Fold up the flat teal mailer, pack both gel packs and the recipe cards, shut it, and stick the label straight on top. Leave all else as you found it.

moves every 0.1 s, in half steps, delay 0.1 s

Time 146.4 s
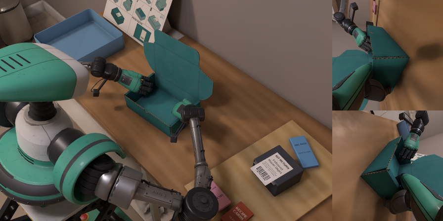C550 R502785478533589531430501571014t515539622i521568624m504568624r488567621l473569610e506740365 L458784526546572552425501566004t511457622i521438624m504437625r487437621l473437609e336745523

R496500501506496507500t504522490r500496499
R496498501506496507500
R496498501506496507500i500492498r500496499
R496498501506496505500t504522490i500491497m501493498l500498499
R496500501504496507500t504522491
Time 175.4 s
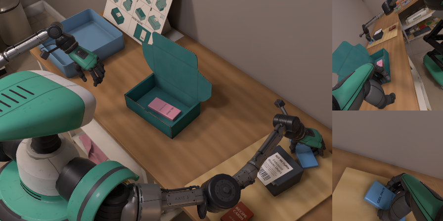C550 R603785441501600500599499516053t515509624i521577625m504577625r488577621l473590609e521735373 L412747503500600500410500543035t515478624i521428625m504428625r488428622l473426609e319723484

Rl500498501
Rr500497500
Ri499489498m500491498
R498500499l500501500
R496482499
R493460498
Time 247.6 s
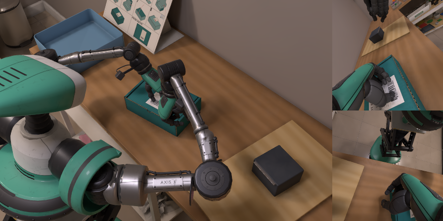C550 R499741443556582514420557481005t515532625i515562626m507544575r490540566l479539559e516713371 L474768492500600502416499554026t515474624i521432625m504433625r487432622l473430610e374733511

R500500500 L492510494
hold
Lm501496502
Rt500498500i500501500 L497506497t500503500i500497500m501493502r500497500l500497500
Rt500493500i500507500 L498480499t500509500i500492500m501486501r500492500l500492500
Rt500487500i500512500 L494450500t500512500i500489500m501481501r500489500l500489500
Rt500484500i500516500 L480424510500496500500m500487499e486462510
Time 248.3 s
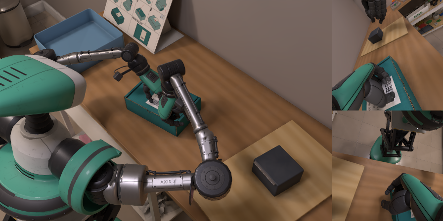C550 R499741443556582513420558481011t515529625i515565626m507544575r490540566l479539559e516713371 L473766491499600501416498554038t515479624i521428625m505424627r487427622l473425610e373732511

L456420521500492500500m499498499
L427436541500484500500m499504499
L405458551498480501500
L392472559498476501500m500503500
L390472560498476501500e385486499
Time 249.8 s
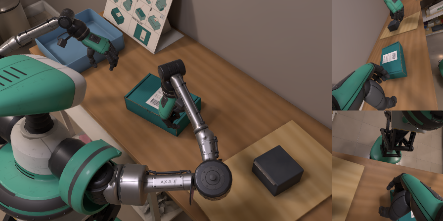C550 R499741443556582513420558481032t515515625i515579626m507544575r490540566l479539559e516713371 L424742517500600500402500521050t515486624i521421625m504421626r487421622l473419610e324722508

hold
L498498501
hold
hold
hold
hold
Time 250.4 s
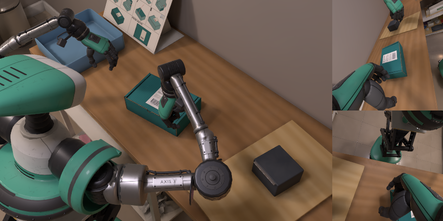C550 R499741443556582513420558481032t515515625i515579626m507544575r490540566l479539559e516713371 L423742517500600500402500521050t515486624i521421625m504421626r487421622l473419610e324722508

hold
hold
hold
hold
hold
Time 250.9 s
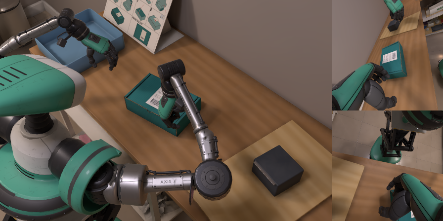C550 R499741443556582513420558481032t515515625i515579626m507544575r490540566l479539559e516713371 L423742517500600500402500521050t515486624i521421625m504421626r487421622l473419610e324722508

done
